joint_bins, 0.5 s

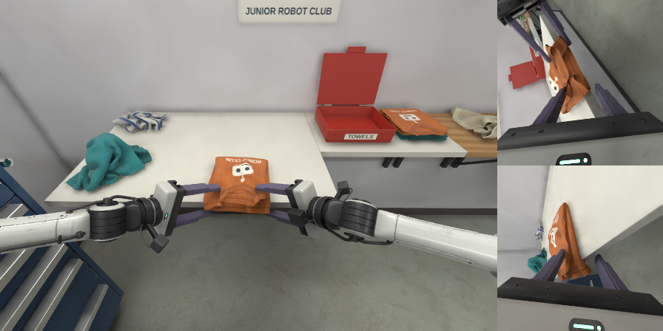R joints 58 47 -84 106 -151 24 -50, 560 -49 778, 61 61 -50, -35 -36 -86, 75. L joints 74 55 -106 107 11 -13 -24, 558 108 779, 62 -61 -50, -35 35 -87, 75. Torso joints 271. Base. Head 0 40. Camera 155 0 1249, 76 0 -64, 0 -100 0

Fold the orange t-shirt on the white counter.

127 119 127 115 128 125 126 150 123 119 131 116 126 130 129 149 128 128 128 128 128 128
